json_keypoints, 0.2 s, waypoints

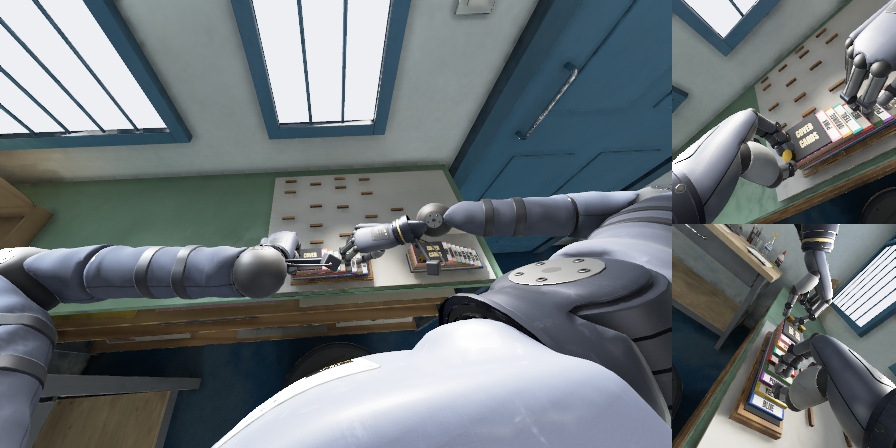R 336 -173 63, 12 32 -94, 31 89 34, 15, tips 15 32 124, 24 62 125, 6 62 125, -10 40 66, -21 39 59. L 369 -26 104, 0 0 -100, -95 30 0, 13, tips 15 -30 124, 24 -58 125, 6 -57 126, -10 -40 66, -21 -39 60. Base. Head -23 55. Camera 116 -29 597, 53 -22 -82, -39 -92 0
{"right": {"points": [321.7, -211.5, 175.6, 330.7, -188.6, 56.8, 341.6, -157.5, 68.8], "thumb": [14.9, 31.9, 123.8], "index": [23.9, 62.0, 125.2], "middle": [6.2, 61.9, 125.4], "ring": [-9.9, 40.3, 65.7], "little": [-21.4, 39.3, 59.3]}, "left": {"points": [369.3, -26.1, 224.5, 353.5, -20.8, 104.5, 384.8, -30.8, 104.4], "thumb": [14.8, -29.5, 124.4], "index": [24.2, -57.8, 125.5], "middle": [5.9, -57.1, 125.7], "ring": [-10.0, -40.1, 66.1], "little": [-21.5, -38.7, 59.6]}, "base": [0.0, 0.0, 0.000], "head": [-0.399, 0.958]}

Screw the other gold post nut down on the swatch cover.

{"right": {"points": [322.3, -209.6, 171.8, 329.8, -189.3, 52.2, 342.0, -154.5, 65.2], "thumb": [14.6, 31.4, 124.6], "index": [23.9, 61.7, 125.7], "middle": [6.7, 69.9, 128.8], "ring": [-10.2, 40.4, 65.7], "little": [-21.0, 39.4, 59.3]}, "left": {"points": [369.7, -25.4, 224.4, 357.5, -16.7, 104.4, 381.7, -33.4, 104.3], "thumb": [14.8, -32.5, 123.4], "index": [23.2, -56.8, 124.5], "middle": [5.9, -55.1, 124.7], "ring": [-10.1, -40.1, 65.9], "little": [-21.0, -39.2, 59.3]}, "base": [0.1, 0.1, 0.000]}
